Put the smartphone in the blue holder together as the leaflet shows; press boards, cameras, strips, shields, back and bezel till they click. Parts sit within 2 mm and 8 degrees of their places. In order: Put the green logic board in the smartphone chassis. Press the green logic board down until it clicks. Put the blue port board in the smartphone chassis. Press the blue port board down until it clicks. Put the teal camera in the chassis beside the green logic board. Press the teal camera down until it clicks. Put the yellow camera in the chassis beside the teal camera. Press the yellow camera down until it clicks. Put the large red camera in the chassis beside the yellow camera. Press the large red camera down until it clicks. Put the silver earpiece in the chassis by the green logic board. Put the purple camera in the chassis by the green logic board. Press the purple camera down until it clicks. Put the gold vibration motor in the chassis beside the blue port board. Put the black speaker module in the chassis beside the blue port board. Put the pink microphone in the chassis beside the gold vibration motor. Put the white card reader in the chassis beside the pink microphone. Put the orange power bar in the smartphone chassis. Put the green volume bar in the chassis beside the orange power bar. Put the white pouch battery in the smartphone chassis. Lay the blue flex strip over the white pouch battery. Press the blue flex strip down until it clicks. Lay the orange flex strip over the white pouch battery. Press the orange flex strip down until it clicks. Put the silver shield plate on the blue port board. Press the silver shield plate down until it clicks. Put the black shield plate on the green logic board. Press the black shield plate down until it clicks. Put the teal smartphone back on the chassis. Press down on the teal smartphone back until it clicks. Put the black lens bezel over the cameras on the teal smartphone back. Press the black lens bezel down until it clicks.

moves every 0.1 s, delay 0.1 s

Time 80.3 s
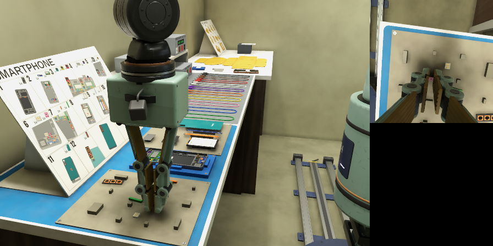C520 R488586383500600500404500527008e547403412

R500495501
R503490507
R506488514
R511487524
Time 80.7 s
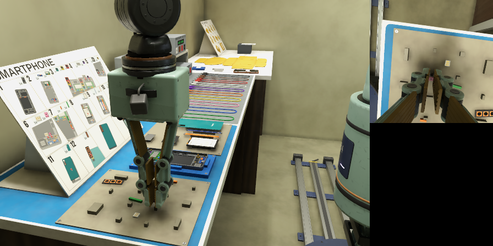C520 R489583385500600500404500527008e548401413

R515490533
R519492541
R520495546
R521497547
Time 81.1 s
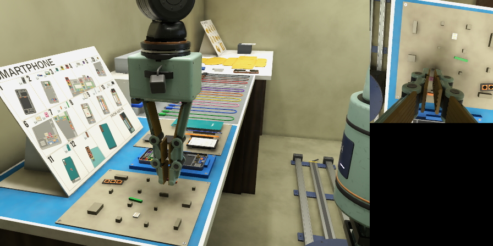C520 R495579399499600499404499527008e552394422

R521499547
R521501546
R520503544
R518505539
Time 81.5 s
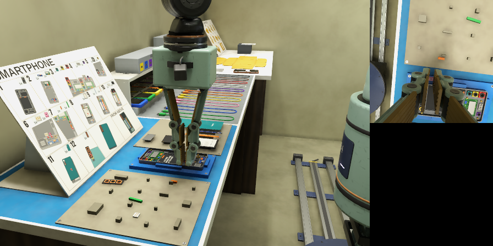C520 R504579419499600499404499527008e555389434

R515508533
R510510524502499499500
R507511516
R504509508
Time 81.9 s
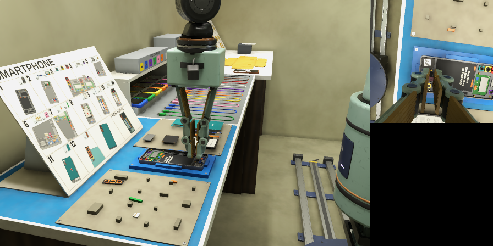C520 R510582431499600499404500526008e554388442

R502506503501500499500
R500503500
hold
hold
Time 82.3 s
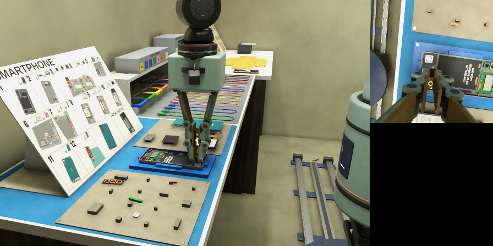C520 R510585433500600499404500526008e552390442

hold
hold
R500500500500500500503
hold
hold
